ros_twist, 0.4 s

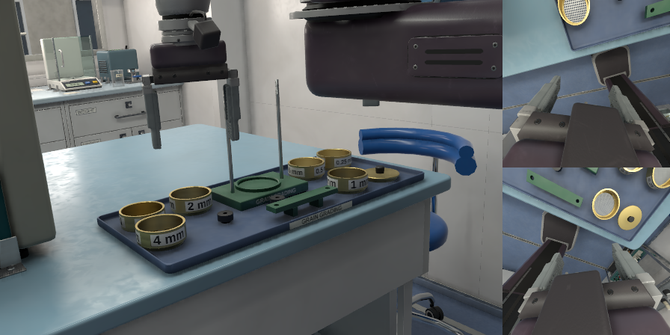R 325 -204 213, -1 0 -100, 50 -87 -1, 94. L 332 196 213, 0 0 -100, -50 -87 0, 94. Base. Camera -232 590 351, 73 -63 -27, -67 -74 -6

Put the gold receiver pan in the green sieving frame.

right_twist: {linear: {x: -0.001, y: -0.004, z: -0.001}, angular: {x: 0.00, y: 0.00, z: 0.00}}
right_gripper: {position: 0.094}
left_twist: {linear: {x: -0.001, y: -0.004, z: 0.001}, angular: {x: 0.00, y: 0.00, z: 0.00}}
left_gripper: {position: 0.094}
cmd_vel: {linear: {x: 0.151, y: -0.121}, angular: {z: -0.183}}
